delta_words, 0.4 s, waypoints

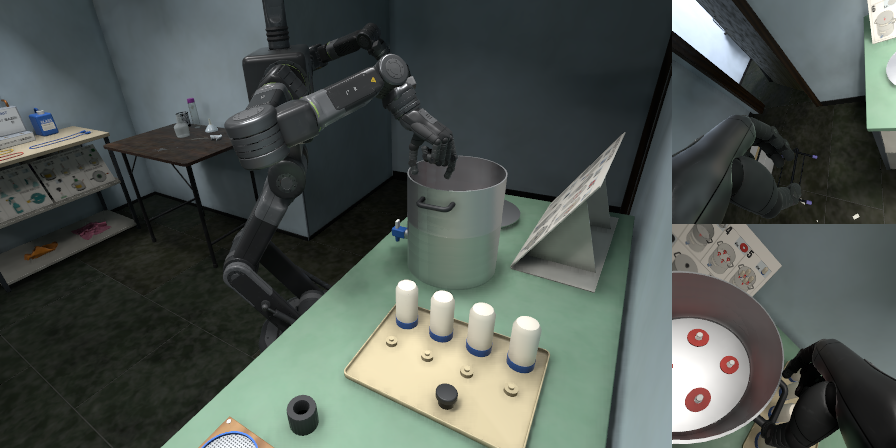R 183 335 826, -5 100 -3, 89 3 -46, 38, tips 15 10 124, 15 82 125, 6 43 74, -10 40 65, -21 39 59. L 215 301 1595, 0 100 0, -100 0 -2, 26, tips 15 -26 124, 24 -67 125, 6 -67 125, -10 -41 66, -21 -39 60. Base. Camera 641, -4 48 88, 100 8 0

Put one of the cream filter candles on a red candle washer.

R left 44 down 32 near 80 tipaway 2 ccw 14 tipright 1 open 4t500498500i500503500m500500501r500500501l500500500 L left 1 tipaway 0 close 1t500500500i500499500m500500500r500500500l500500500 B500500500
